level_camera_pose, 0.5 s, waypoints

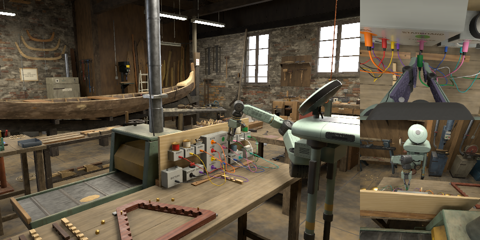R 360 453 1938, -17 97 16, 69 0 73, 13. Base. Camera 698, 0 16 99, 100 2 0
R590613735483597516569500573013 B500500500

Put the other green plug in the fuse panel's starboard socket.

R588613737484597517573500569008
